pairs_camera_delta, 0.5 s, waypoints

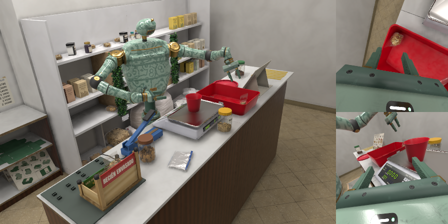R -39 -126 1924, 96 -13 24, 28 40 -87, 100. L 504 -249 1958, 38 92 8, -76 26 59, 53. Base. Camera 942, -5 -90 -44

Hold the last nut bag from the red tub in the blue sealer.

R: position x=+0 y=+1 z=-1 rotation rx=+0.0 ry=+0.2 rz=+0.3 | L: position x=-1 y=+0 z=-1 rotation rx=-0.2 ry=-0.3 rz=+0.2 | base forward=-4 left=+8 turn_left=+0.0
